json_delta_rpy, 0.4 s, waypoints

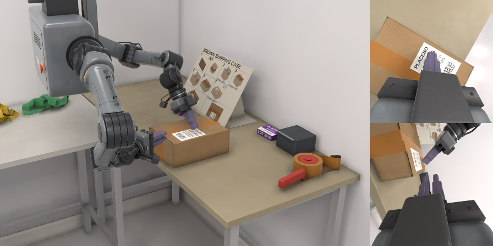R 280 -239 161, 89 46 -1, 1 0 100, 10. L 448 -161 138, 26 -51 -82, -89 -46 0, 0. Base. Camera -341 -1811 972, 38 83 -41, 91 -41 1

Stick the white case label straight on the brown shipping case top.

{"right": {"position": {"x": -14.9, "y": -8.6, "z": 8.0}, "rotation": {"roll": 0.2, "pitch": -0.4, "yaw": 0.0}, "grip": 0.53}, "left": {"position": {"x": -16.1, "y": -1.5, "z": -16.0}, "rotation": {"roll": 0.1, "pitch": 0.1, "yaw": 0.2}}, "base": {"forward": -0.2, "left": -0.3, "turn_left": 0.0}}
